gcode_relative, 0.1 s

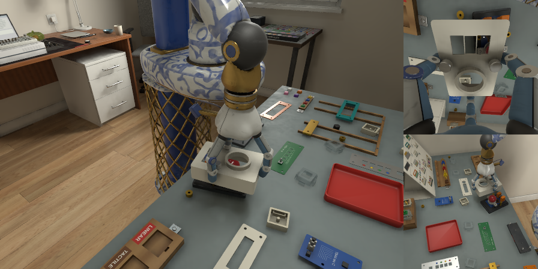R 423 -239 120, -2 1 -100, 3 100 1, 106, tips 0 -62 147, 54 30 147, -52 30 147. Base. Camera 709 -555 480, -65 52 -56, 63 78 -2

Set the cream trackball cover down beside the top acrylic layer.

G91 G1 X19.4 Y-12.8 Z-1.0 A-0.2 B0.1 C-1.9 S91.4
